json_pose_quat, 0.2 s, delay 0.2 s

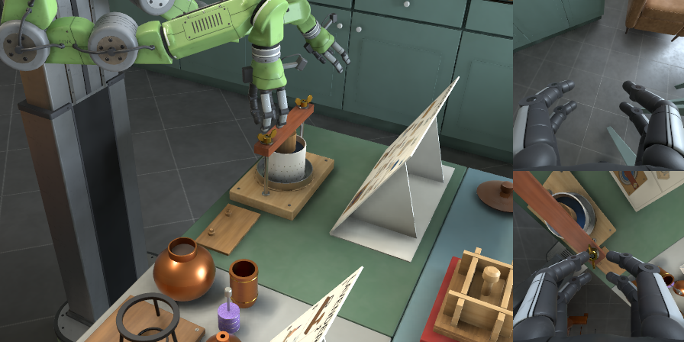R 437 32 1044, 5 1 -100, 75 -66 3, 23, tips 18 -20 147, 18 19 146, -18 20 147, -18 -20 147. L 348 666 928, 32 56 -77, 87 -50 0, 69, tips 19 43 147, 18 -43 146, -18 -42 147, -18 43 146. Base. Camera 950 -974 1676, -39 73 -56, 88 48 1
{"right": {"position": [0.437, 0.032, 1.044], "rotation": [0.004, 0.909, 0.415, 0.024], "gripper": 0.023, "thumb": [0.018, -0.020, 0.147], "index": [0.018, 0.019, 0.146], "middle": [-0.018, 0.020, 0.147], "ring": [-0.018, -0.020, 0.147]}, "left": {"position": [0.348, 0.666, 0.928], "rotation": [0.170, -0.814, -0.470, -0.296], "gripper": 0.069, "thumb": [0.019, 0.043, 0.147], "index": [0.018, -0.043, 0.146], "middle": [-0.018, -0.042, 0.147], "ring": [-0.018, 0.043, 0.146]}, "base": [0.000, 0.000, 0.000]}

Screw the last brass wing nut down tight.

{"right": {"position": [0.477, -0.030, 1.074], "rotation": [0.030, 0.890, 0.407, 0.204], "gripper": 0.040, "thumb": [0.018, -0.028, 0.147], "index": [0.018, 0.028, 0.147], "middle": [-0.018, 0.028, 0.147], "ring": [-0.018, -0.028, 0.147]}, "left": {"position": [0.348, 0.665, 0.928], "gripper": 0.070, "middle": [-0.018, -0.043, 0.147], "ring": [-0.018, 0.042, 0.146]}}
